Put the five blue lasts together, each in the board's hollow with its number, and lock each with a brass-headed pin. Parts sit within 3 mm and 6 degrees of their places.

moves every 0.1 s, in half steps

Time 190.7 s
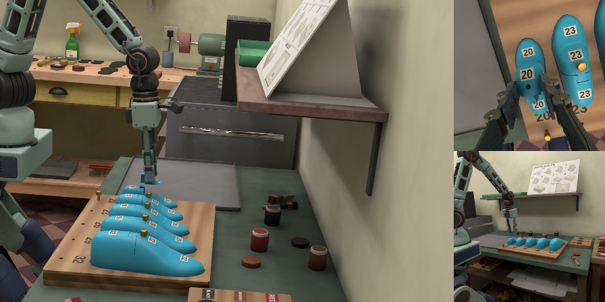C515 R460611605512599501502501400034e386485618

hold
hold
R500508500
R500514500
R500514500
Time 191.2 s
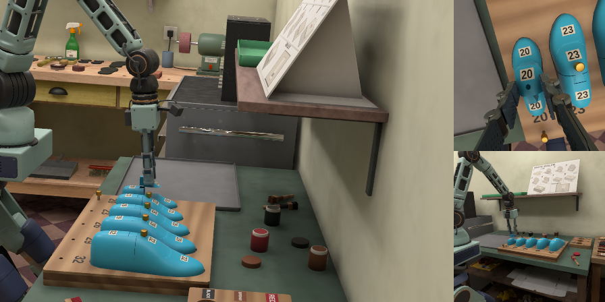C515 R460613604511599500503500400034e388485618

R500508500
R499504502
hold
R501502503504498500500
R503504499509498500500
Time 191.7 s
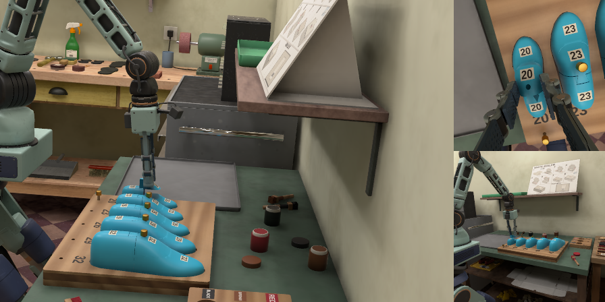C515 R460614605511599501503501400034e388486617

R500506496513500500500
R498506495516500499500
R498504495514500498500
R500504496511500501500
R501502498506500501500
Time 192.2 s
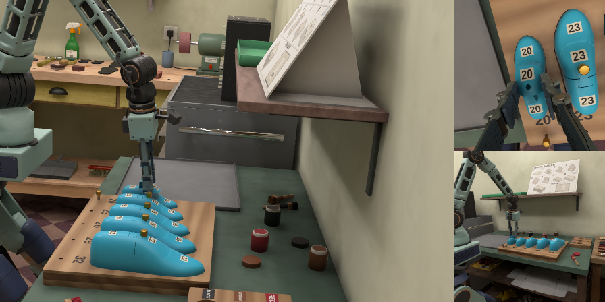C515 R460616603511598513503513401034e389487611

hold
hold
R501510503
R501520503501500498500
R502520501
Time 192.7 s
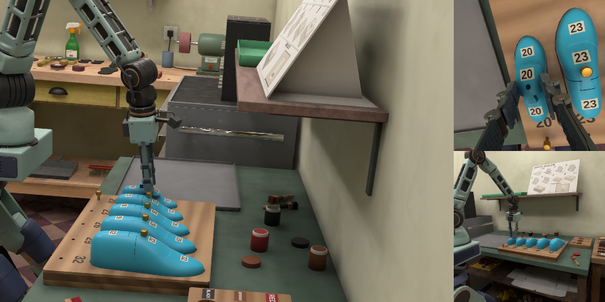C515 R460618604512598515503514401034e391488610

R502514501500500500510
R502506501499500502508
R500502500
hold
hold
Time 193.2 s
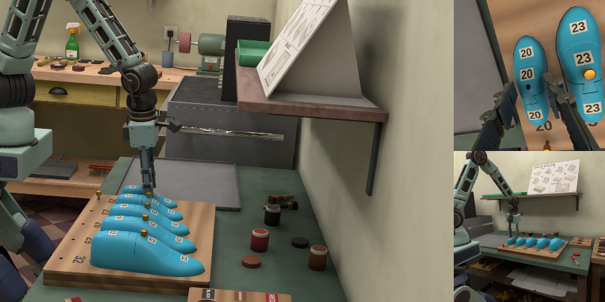C515 R460620604511598514503514401042e392489609

hold
R500490500
R498480499
R485470499497500501500
R469468501496502505486
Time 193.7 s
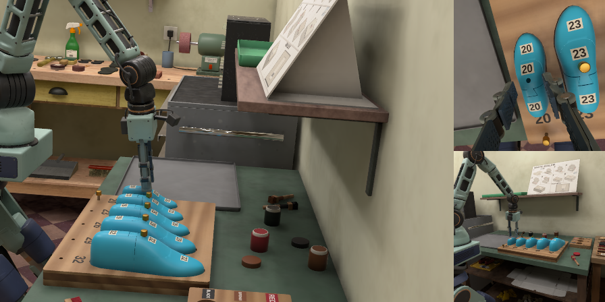C515 R458615604511599513503513401042e389487611

R446478503493502506500
R423492504490502507500
R408502503487502509500
R405512504486502511500
R421522503489502510500
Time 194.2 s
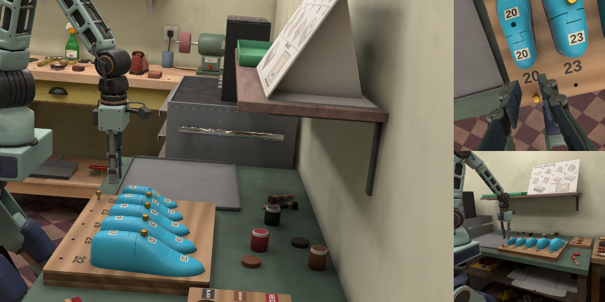C515 R436615605504600502500502400028e377482622

R440526501494500508500
R464524501497500505500
R482520500498500504500
hold
R500504500
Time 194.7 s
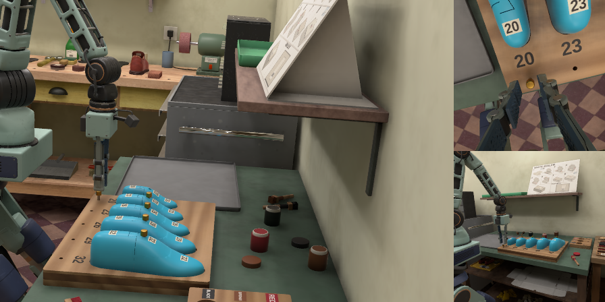C515 R429620605501600500500500400028e376482623

R500500500
hold
R500502500
R500510500
R500518500
R502518501
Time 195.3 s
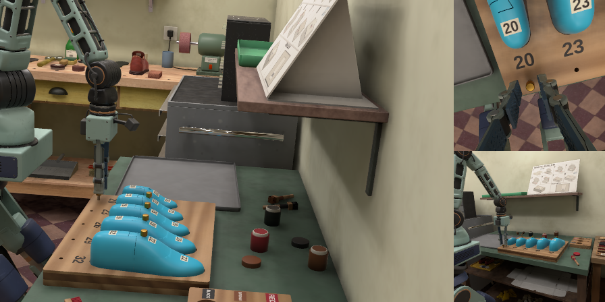C515 R429622605501600500500500400028e378482621

R500514500499500502472
R500508500
R500504500
R500502500
hold
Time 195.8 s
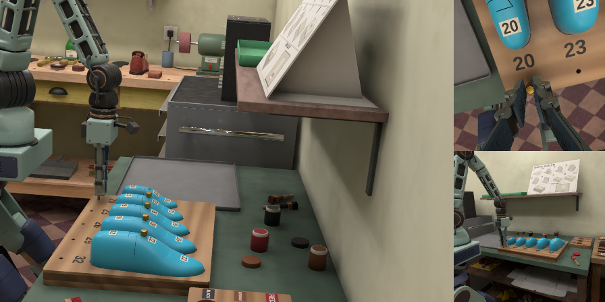C515 R429624605500600500500500400013e380483620

hold
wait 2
R500488500
R500470500
R504446500
R515430501
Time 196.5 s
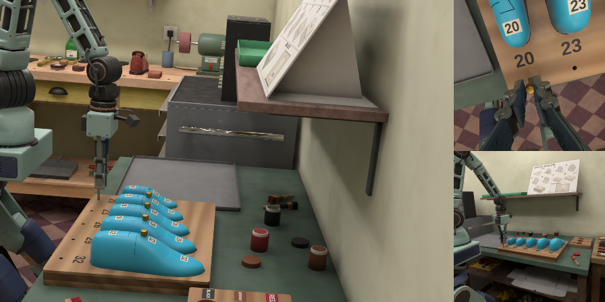C515 R430618605500600500500500400013e375482624

R538432500
R562446500
R591462499
R609476498
R602494499501500498500e565520455
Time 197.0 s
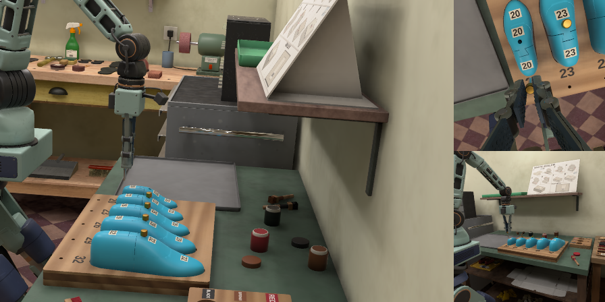C515 R449604605499600500500500400013e380483622

R583506502
R551514500
R528520502
R511514501
hold
